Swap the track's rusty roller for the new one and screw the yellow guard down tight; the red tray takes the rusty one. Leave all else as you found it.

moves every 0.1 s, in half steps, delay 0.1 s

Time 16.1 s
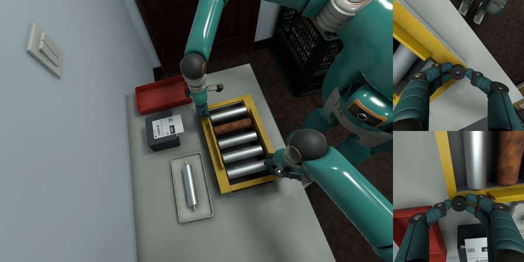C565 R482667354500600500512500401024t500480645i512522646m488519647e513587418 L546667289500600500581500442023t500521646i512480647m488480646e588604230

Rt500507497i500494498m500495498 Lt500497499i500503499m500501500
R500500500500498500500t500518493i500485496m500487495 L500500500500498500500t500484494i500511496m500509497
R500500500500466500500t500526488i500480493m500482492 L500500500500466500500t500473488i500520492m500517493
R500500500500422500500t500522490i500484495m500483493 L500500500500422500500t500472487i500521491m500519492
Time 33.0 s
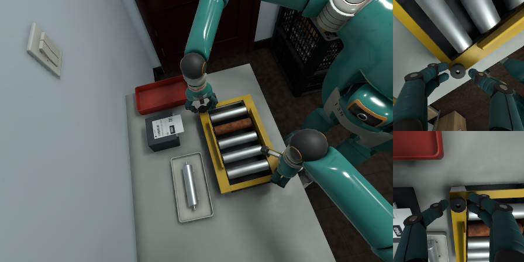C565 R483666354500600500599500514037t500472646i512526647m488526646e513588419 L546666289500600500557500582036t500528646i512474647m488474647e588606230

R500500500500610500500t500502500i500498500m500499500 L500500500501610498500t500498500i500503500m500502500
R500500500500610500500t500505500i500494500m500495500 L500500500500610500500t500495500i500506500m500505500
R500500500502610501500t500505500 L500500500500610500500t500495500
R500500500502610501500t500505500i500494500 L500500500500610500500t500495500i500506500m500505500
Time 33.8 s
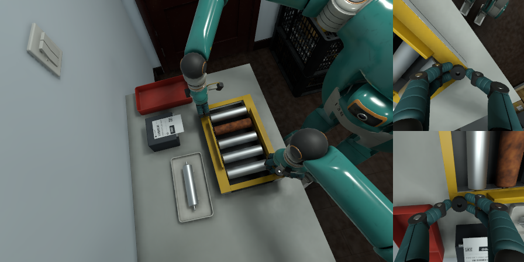C565 R483666354500600500515500401023t500479646i512519647m488520647e513587418 L546666290500600500583500444023t500521646i512481647m488481647e588603230

Rt500510496i500491497m500494498 L500500500t500486494i500511495m500509496
R498500499500498500500t500516493i500485495m500488496 Lt500478490i500517493m500514494
R498500499500466500500 L501500498500468500500t500478490m500514494
R498500499500422500500t500516494i500486495 L500498500500422500500i500516494m500515495
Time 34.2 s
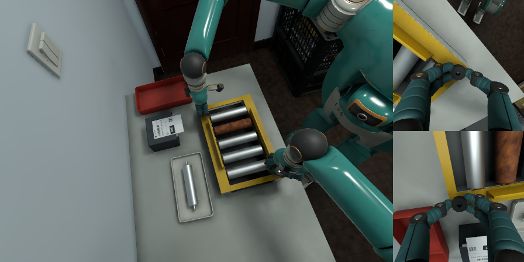C565 R483666354500600500512500401021t500481645i512519647m488519646e513587418 L546667290500600500581500441020t500520645i512483646m488483646e588603230

R500498500500398500500i500485495m500489496 L500498500500396500500m500515494
R500498500498390499500t500515494i500487495m500490496 L500498500500390500500
R500500500498390499500 L501498498500390500500
R500498500500390500500 L501498498500390500500
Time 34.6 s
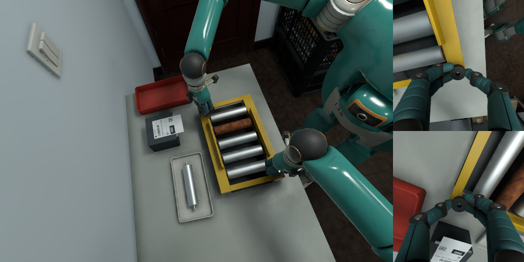C565 R482666354500600500572500431020t500481645i512518647m488518646e513588419 L546667290500600500600500506019t500519645i512483646m488483646e588605230

R502498501500390500500e500498500 L501498498500390500500
R502500501498390499500i500487495m500489496 L501498498500390500500e501498498
R502500501498390499500t500518493i500485495m500488496 L503498499500390500500
R502498501500390500500t500520492i500484494m500486495 L503498499500390500500
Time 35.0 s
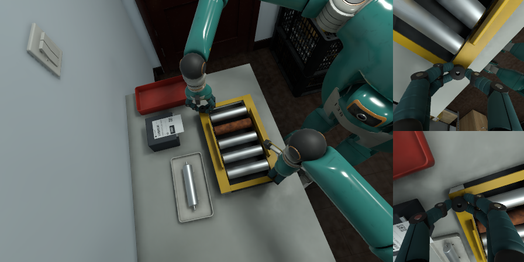C565 R482666353500600500600500506019t500481645i512517647m488518646e513588419 L545667290500600500563500578019t500519645i512483646m488483646e588606230

R504498501500390500500t500521490i500483493m500485494 L503498497500390500500
R503500503498390499500e501498503 L503498497500390500500
R503500503498390499500t500521491m500486495 L504498499500390500500
R503498503500390500500 L504498499500390500500
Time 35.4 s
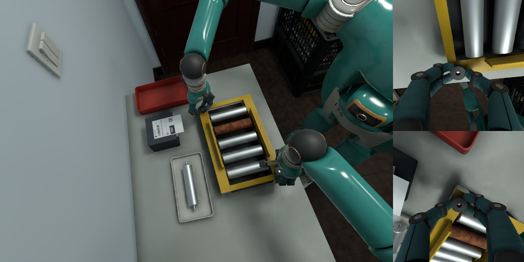C565 R482666353500600500563500578019t500481645i512517646m488517646e513589419 L545667290500600501485499599019t500519645i512484646m488483646e589607230

R503498503500390500500 L504498499500390500500
R502500505500390500500 L504498499500390500500
R501498504500390500500e501494498 L506498502500390500500
R501498504500390500500 L506498502500390500500
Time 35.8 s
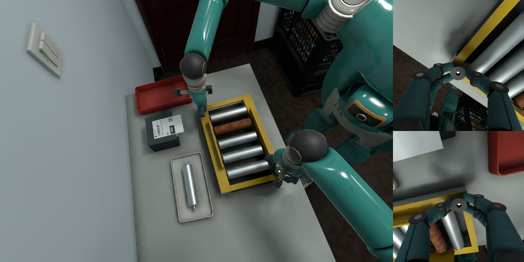C565 R482666353500600500485500599019t500481645i512517646m488517646e513590419 L545667289499600500417499556019t500519645i512484646m488483646e589609230

R501500504500390500500 L504498501500390500500
R501500504500390500500 L503498503500390500500
R501500504500390500500 L503498503500390500500
R499500504500390500500 L503498503502390501500
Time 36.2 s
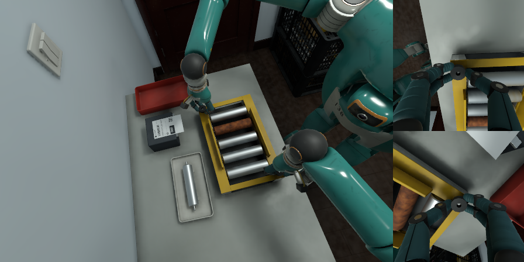C565 R483666353500600500417500555019t500481645i512517646m488517646e513590419 L545667289499600500403499476019t500520645i512484646m488483646e589611230

R498498506500390500500 L503498503502392501500
R499498504498390499500e500496500 L503498503500392500500
R499500504498390499500 L501498503500390500500e497506501
R499500504500392500500 L501500503500392500500
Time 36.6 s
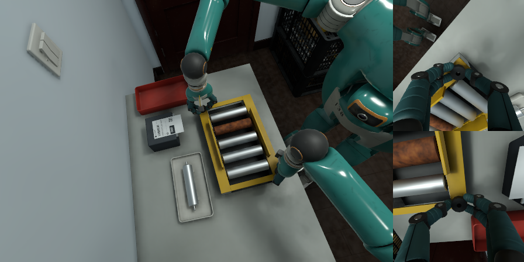C565 R483666353500600500403500475019t500481645i512517646m488517646e513590419 L546666289500600500452499412019t500519645i512484646m488483646e589614231

R499496504500424500500 L499496502500424500500
R497494501500468500500 L499494502500468500500
R497494501 L499492502
Rt500519492i500486495m500488496
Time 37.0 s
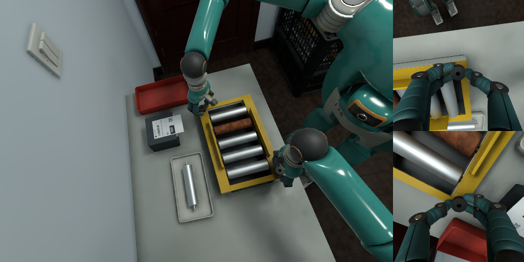C565 R483665353500600500431500428019t500481645i512517646m488517646e513590420 L546666289500600499505499400019t500519645i512484646m488483646e589615231

Rt500521491i500484494m500486495
hold
R499498502
R499486502500502500500t500517493i500487495m500489496 L500490500t500483493i500513495m500511496
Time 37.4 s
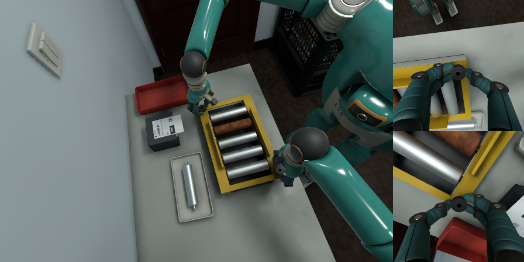C565 R483665353500600500431500428019t500481645i512517647m488517646e513590420 L546665289500600499505499400019t500519645i512484646m488483646e589615231

R499472504500504500500t500515494i500488496m500490496 L501476498500504500500t500485495i500511496m500509497
R511470523500516500500t500513495i500490497m500492497 L501474485500522500500t500487495i500510496m500508497
R528480548502532501500t500509497i500493498m500495498 L502482469500546500500t500488496i500509497m500508498
R541496571502556501500t500508497i500493498 L504494457500566500500t500489496m500507498
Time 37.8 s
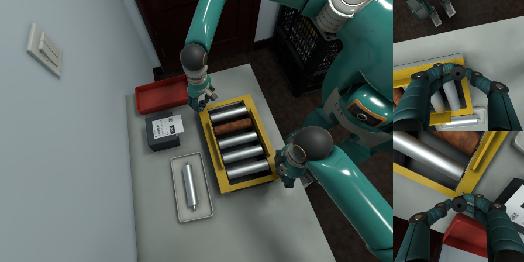C565 R484660357500600500425500434020t500481645i512518647m488518646e514588422 L546661287500600500493500400019t500520645i512483646m488482646e589613230

R550514589500576500500m500495498 L504502453501580498500i500509497
R552530594501586498500t500507498 L502508452501586498500
R551540592501590498500i500493498 L502512452500588500500t500490497i500508497
R547550584500582500500t500508497 L502520458500576500500m500507498
